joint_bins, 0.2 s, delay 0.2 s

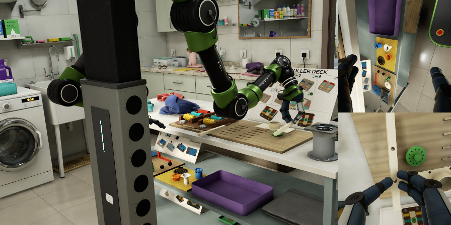R joints -1 21 93 -43 -112 -101, 571 -282 86, 0 1 -100, 10 100 1, 7, tips 0 -12 144, 12 12 146, -12 12 147. L joints 0 -54 141 0 -95 0, 200 220 7, 53 0 -85, -85 0 -53, 126, tips 0 75 145, 12 -74 147, -12 -74 147. Torso joints 619. Base. Camera -765 -1074 509, 62 75 -24, 76 -65 -7

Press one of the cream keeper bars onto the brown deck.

111 134 119 131 128 135 0 128 128 128 128 128 128 128 127 127 128 128 128 128 128 128 255 128 128 128 128 128 128 128 128 128 128 128 128 128
